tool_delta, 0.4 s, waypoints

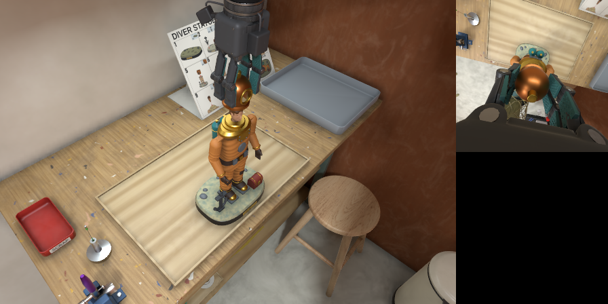R 29 358 512, -1 100 1, 71 0 70, 53. Base. Camera 725, 2 73 69, 100 -3 0

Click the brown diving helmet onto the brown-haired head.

R500502514500500501490 B500500500
